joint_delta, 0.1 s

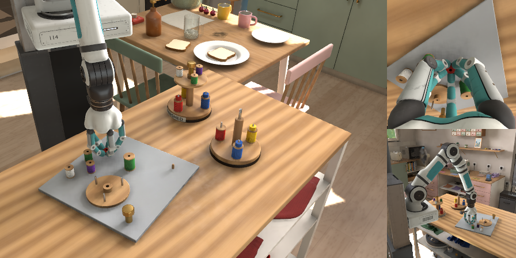R joints 2 39 117 1 23 -40, 512 -11 42, 0 0 -100, 79 61 0, 15, tips 0 -17 146, 14 -5 145, 8 11 146, -10 12 146, -16 -5 146. Torso joints 724. Base. Camera 1370 -234 754, -69 41 -59, 48 88 5

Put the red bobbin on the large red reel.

R470465501499534534486t500510495i488505492m491488491r509488492l514504492 B500500500
